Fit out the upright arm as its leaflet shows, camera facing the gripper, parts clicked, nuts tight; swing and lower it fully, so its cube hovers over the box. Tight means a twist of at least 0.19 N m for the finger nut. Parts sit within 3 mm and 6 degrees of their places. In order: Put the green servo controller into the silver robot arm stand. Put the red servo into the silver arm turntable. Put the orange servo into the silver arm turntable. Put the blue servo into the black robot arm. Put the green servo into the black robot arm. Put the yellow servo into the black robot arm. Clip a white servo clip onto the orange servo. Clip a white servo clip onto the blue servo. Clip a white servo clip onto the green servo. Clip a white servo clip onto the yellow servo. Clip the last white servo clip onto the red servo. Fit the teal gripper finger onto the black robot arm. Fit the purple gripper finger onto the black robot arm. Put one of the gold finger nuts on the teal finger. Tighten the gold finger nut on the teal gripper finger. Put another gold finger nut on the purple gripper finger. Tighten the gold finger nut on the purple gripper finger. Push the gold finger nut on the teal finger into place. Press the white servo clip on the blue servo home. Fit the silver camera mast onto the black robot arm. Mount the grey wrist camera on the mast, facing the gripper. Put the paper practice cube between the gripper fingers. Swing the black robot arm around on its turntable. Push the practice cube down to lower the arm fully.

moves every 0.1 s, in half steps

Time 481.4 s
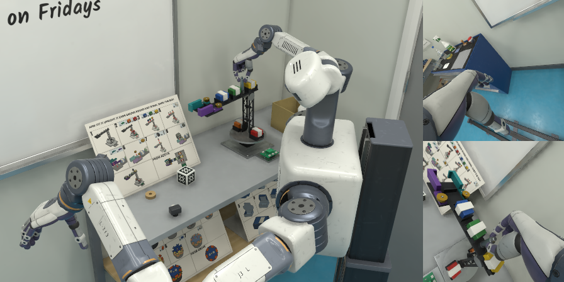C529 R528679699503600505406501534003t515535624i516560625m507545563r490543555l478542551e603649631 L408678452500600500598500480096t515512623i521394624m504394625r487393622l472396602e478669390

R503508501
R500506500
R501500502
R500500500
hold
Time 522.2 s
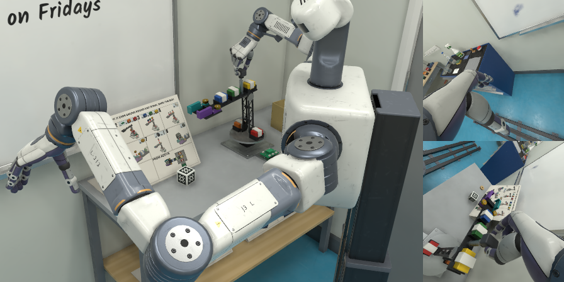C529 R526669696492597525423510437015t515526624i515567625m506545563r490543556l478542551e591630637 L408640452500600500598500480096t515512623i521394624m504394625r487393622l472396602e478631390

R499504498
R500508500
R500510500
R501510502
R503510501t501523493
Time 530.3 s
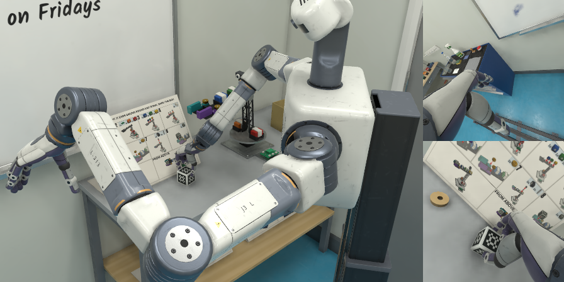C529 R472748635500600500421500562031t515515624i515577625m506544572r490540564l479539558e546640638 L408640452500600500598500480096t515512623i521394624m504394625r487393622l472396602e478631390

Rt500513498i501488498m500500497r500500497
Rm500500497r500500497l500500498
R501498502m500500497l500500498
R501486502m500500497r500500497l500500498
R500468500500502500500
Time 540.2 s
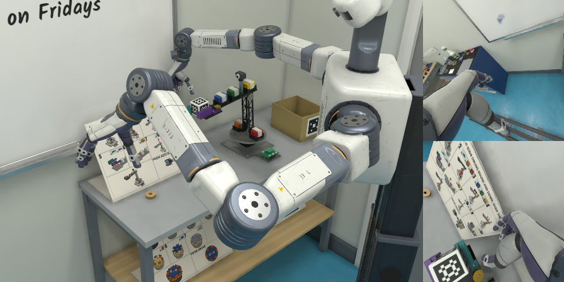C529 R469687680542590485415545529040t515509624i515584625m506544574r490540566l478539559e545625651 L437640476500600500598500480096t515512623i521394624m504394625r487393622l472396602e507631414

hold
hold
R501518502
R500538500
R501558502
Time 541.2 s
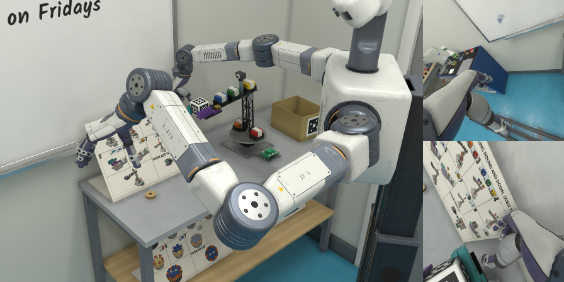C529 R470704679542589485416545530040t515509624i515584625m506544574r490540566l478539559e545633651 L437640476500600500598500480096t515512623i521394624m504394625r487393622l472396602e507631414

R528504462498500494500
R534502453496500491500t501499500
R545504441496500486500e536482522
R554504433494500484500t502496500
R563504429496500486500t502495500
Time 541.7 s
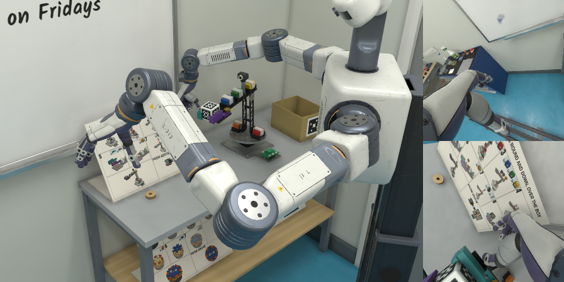C529 R481705665551584482421554528037t514512624i515584625m506544574r490540566l478539559e554630656 L437640476500600500598500480096t515512623i521394624m504394625r487393622l472396602e507631414

R568504433496500491500
R573502437496500493500t502495500
R576502445496500493500t502495500
R579500450t502495500
R584500454t502495500
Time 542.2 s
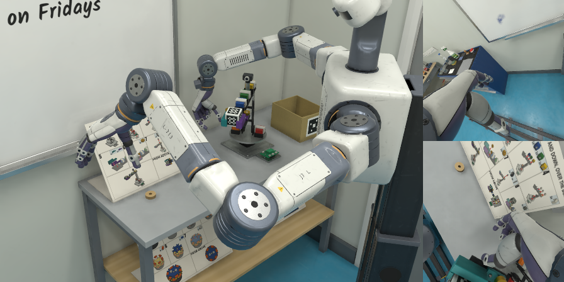C529 R499705651555581481423558527039t515510624i515584625m506544574r490540566l478539559e569628663 L437640476500600500598500480096t515512623i521394624m504394625r487393622l472396602e507631414

R588500459499500498500t501495500e573488519
R592500465499498498500t501495500
R592500472499496498500
R593500477499494498500
R594500483500490500500t500495500
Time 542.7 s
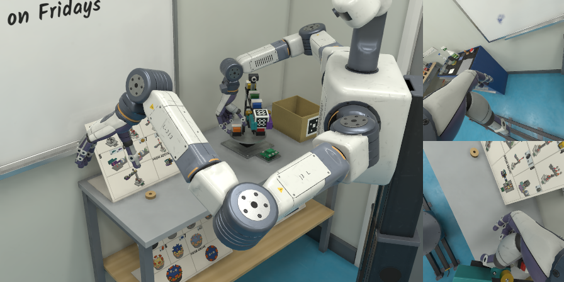C529 R522705644556581482423559525040t517509624i515584625m506544574r490540566l478539559e589627666 L437640476500600500598500480096t515512623i521394624m504394625r487393622l472396602e507631414

R595500487500486500500
R597500494500478500500
R596500496499470498500t498496499
R596500503499466498500t498497499
R595500509500464500500
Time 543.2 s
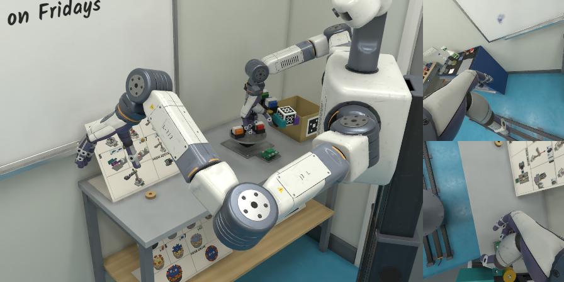C529 R545705643558581495419559507041t517508624i515584625m506544574r490540566l478539559e611626664 L437640476500600500598500480096t515512623i521394624m504394625r487393622l472396602e507631414

R594500515500462500500
R593500520500460500500t497497500e590494469
R593500527499458498500t497497500e589496465
R588500535499458498500e588494459
R585500542500458500500e580490454
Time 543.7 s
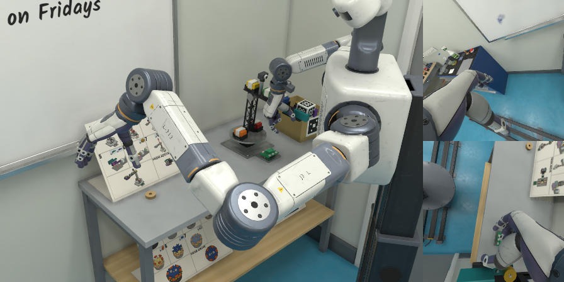C529 R568705650557581516422559478040t516509624i515584625m506544574r490540566l478539559e634625656 L437640476500600500598500480096t515512623i521394624m504394625r487393622l472396602e507631414

R583500548500458500500t497497500e574488453
R579500553500458500500
R575500558500458500500t497498500
R571500563500458500500
R565500569500456500500e534488468
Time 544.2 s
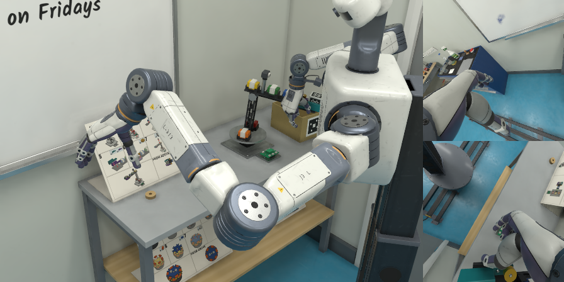C529 R587705664547581534434558452040t515509624i515584625m506544574r490540566l478539559e649621645 L437640476500600500598500480096t515512623i521394624m504394625r487393622l472396602e507631414

R559500574501456497500e525496476
R554502577502458499500
R548502583500458500500
R543500587500458500500
R535500589500456500500e496506505
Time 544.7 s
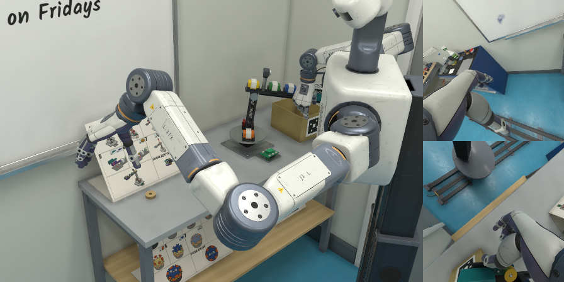C529 R599705685532581549455559433039t514510624i515584625m506544574r490540566l478539559e654619640 L437640476500600500598500480096t515512623i521394624m504394625r487393622l472396602e507631415

R529500591500456500500e489514512
R523502593500458500500t499497500
R516502593502460499500
R505500595502462499500
R499500597500466500500
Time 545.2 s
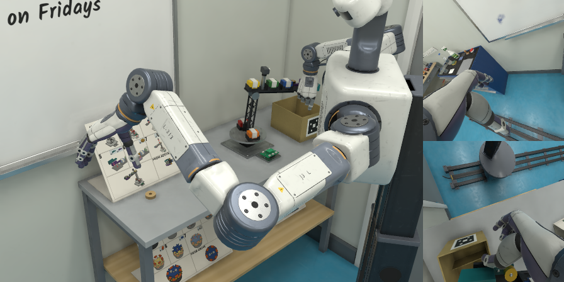C529 R602705708514581557480559421039t515510624i515584625m506544574r490540566l478539559e648622645 L437640476500600500598500480096t515512623i521394624m504394625r487393622l472396602e507631414

R490500593500474500500
R483500590502478499500t499497500
R477500580502484499500t500497500
R475500567
R480500549500496500500t501497500
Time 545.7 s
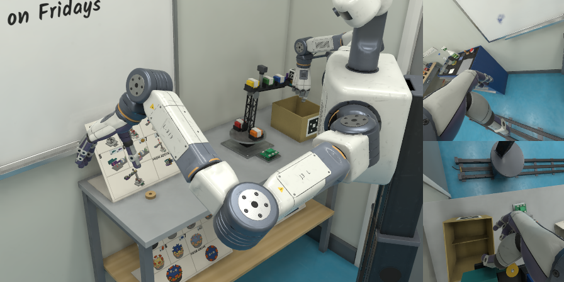C529 R597705728506581558491558419040t515510624i515584625m506544574r490540566l478539559e634625655 L437640476500600500598500480096t515512623i521394624m504394625r487393622l472396602e507631414

R484500534502496499500
R489500524
R491500518500498500500
R500500507
R505502497e512506492
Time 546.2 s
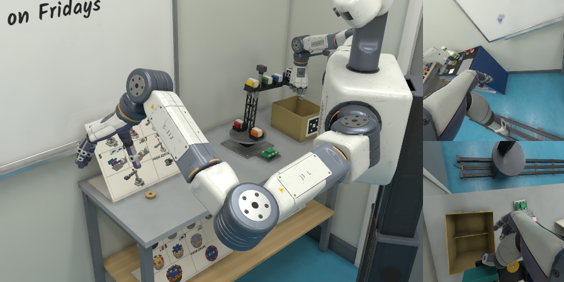C529 R596705732505581558493558419037t518512624i515584625m506544574r490540566l478539559e628625658 L437640476500600500598500480096t515512623i521394624m504394625r487393622l472396602e507631414

hold
Rt498495500
R502500499
hold
hold
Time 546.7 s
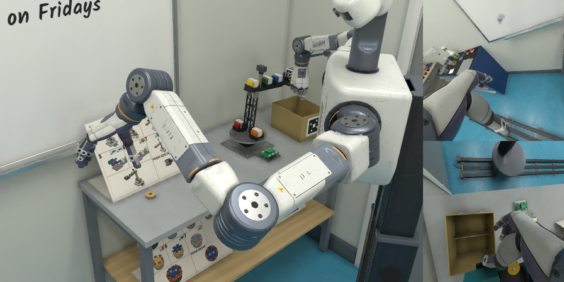C529 R597705731505581558493559419041t517508624i515584625m506544574r490540566l478539559e630626658 L437640476500600500598500480096t515512623i521394624m504394625r487393622l472396602e507631415

R501480502501502502500
R502458503502508503500t498498500
R506450506502516511500
R507458507503526515500t499501500
R509464511505532518500t500502500
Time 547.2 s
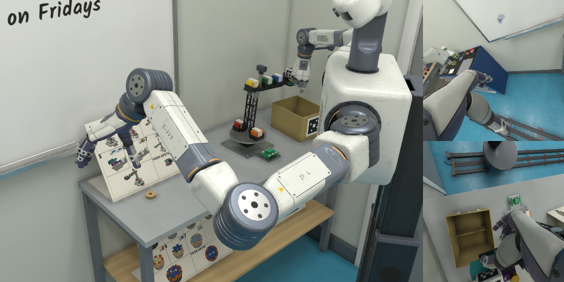C529 R598696732506580559478559422042t515507624i515584625m506544574r490540566l478539559e634626656 L437640476500600500598500480096t515512623i521394624m504394625r487393622l472396602e507631414

R509466513505532518500t500503500
R511468512504534521500t500502500
R508468512504534521500
R509468513505534518500
R507468514505534518500
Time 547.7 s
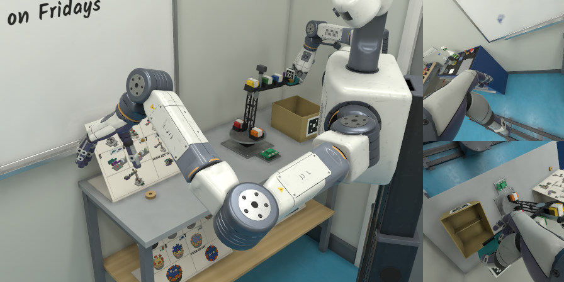C529 R600688736510579560447556436040t515509624i515584625m506544574r490540566l478539559e639626653 L437640476500600500598500480096t515512623i521394624m504394625r487393622l472396602e507631414

R508470516506534520500
R507470517506534520500
R505470518506532520500
R503472519506534520500
R502476521505534518500
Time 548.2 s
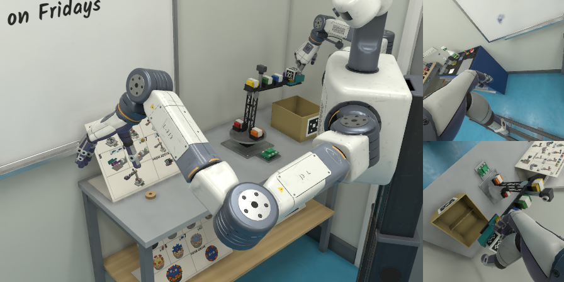C529 R602680740515579560422547458040t515509624i515584625m506544574r490540566l478539559e642627650 L437640476500600500598500480096t515512623i521394624m504394625r487393622l472396602e507631414

R498478523505534518500
R498484523506534520500
R498488523506534520500
R497490524506534520500
R495492525506532520500
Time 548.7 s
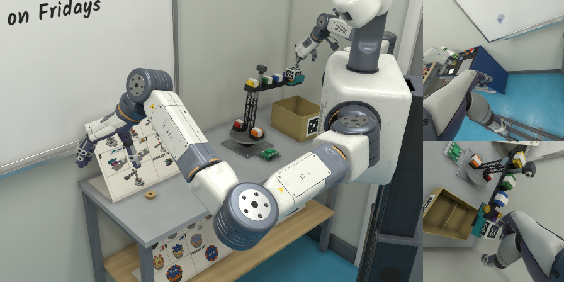C529 R601677746519579559407534485040t515509624i515584625m506544574r490540566l478539559e643628649 L437640476500600500598500480096t515512623i521394624m504394625r487393622l472396602e507631414

R492496524506532520500
R494500523505532518500e500512500
R493510519506526516500
R496520515505520511500
R500528507
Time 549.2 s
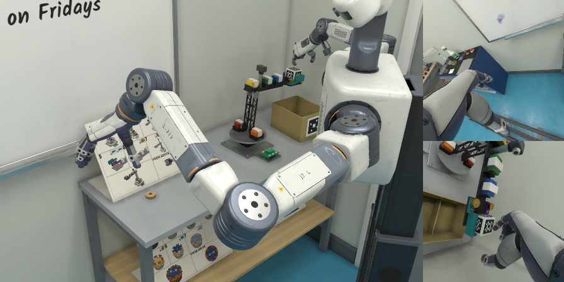C529 R600679751522579557403521507040t515509624i515584625m506544574r490540566l478539559e644630649 L437640476500600500598500480096t515512623i521394624m504394625r487393622l472396602e507631414

R503532505501504502500
R507534507
R513536513
R517540515
R518544517
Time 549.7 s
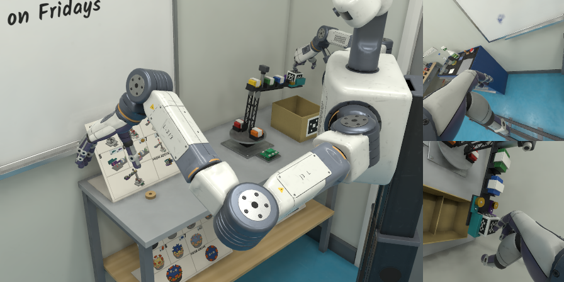C529 R603687753522579557402521508039t515509624i514583625m506544574r490540566l478539559e642633650 L437640476500600500598500480096t515512623i521394624m504394625r487393622l472396602e507631414

R518544517
R517544515i502502501
R516540513i502503501
R512538511
R510532508
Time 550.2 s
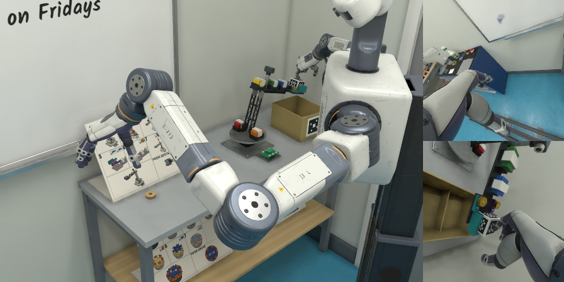C529 R607697757522579557403521508039t515509624i515583626m506544574r490540566l478539559e638638652 L437640476500600500598500480096t515512623i521394624m504394625r487393622l472396602e507631414

R506526506i501503500
R505520504i501504500
R503514505
R506498506i501504499
R507486507
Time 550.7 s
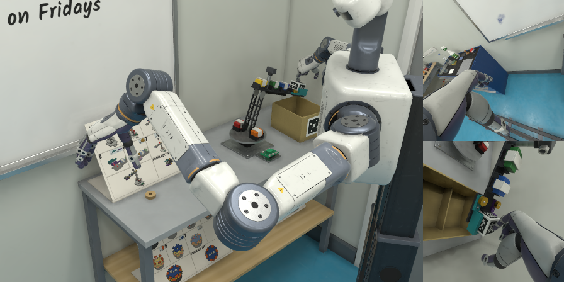C529 R608700757521579557402521508040t515509624i516586625m506544574r490540566l478539559e636640653 L437640476500600500598500480096t515512623i521394624m504394625r487393622l472396602e507631414

R506486508
Ri499499500
R502498499i499498500
hold
Ri500498500
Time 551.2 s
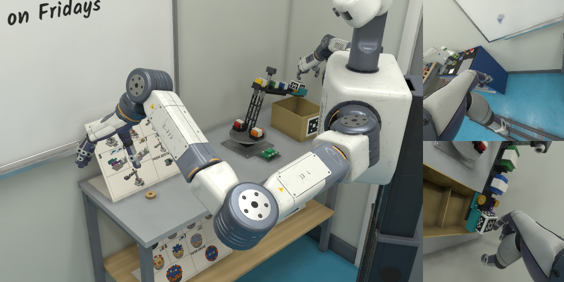C529 R609698758522579557403521508040t515509624i515585625m506544574r490540566l478539559e636639653 L437640476500600500598500480096t515512623i521394624m504394625r487393622l472396602e507631414

R500490486t500488500i500511500
R498468461t500479499i500518500
R495450431
R494444411i500510498
R491448400
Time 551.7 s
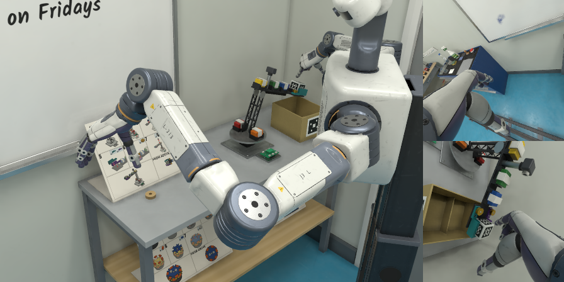C529 R608689744522579557403521508070t515489623i515602625m506544574r490540566l478539559e649634645 L437640476500600500598500480096t515512623i521394624m504394625r487393622l472396602e507631414

R491452400t500499500
R491460410
R493468428
R496480450
hold
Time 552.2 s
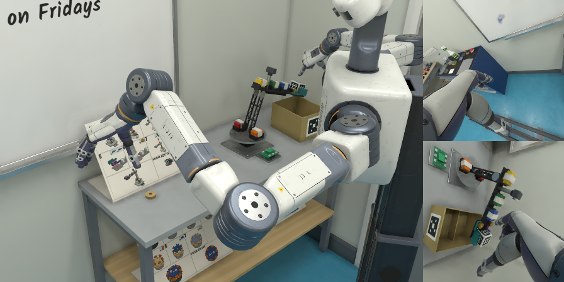C529 R606681726522579558403521508070t515488623i515602625m506544574r490540566l478539559e662625631 L437640476500600500598500480096t515512623i521394624m504394625r487393622l472396602e507631414

hold
hold
hold
hold
hold
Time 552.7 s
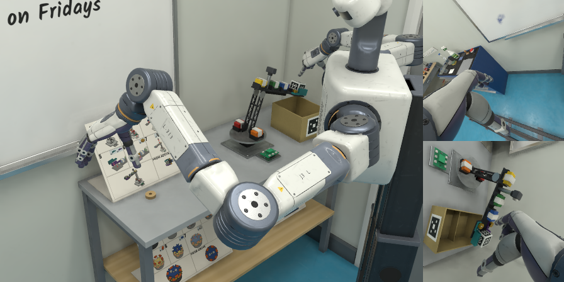C529 R606681726522579557403521508070t515488623i515602625m506544574r490540566l478539559e662625631 L437640476500600500598500480096t515512623i521394624m504394625r487393622l472396602e507631414

hold
hold
hold
hold
hold
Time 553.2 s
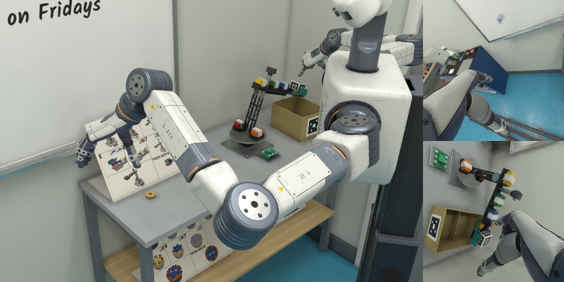C529 R606681726522579557403521508070t515488623i515602625m506544574r490540566l478539559e662625631 L437640476500600500598500480096t515512623i521394624m504394625r487393622l472396602e507631414

hold
hold
hold
hold
hold
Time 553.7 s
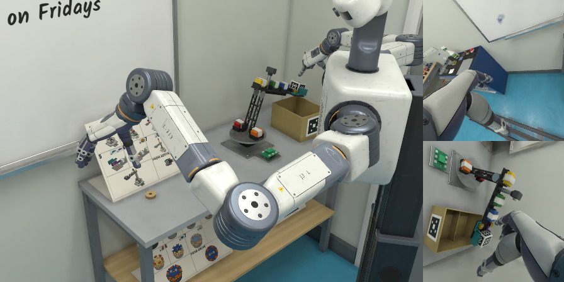C529 R606681726522579557403521508070t515488623i515602625m506544574r490540566l478539559e662625631 L437640476500600500598500480096t515512623i521394624m504394625r487393622l472396602e507631414

done
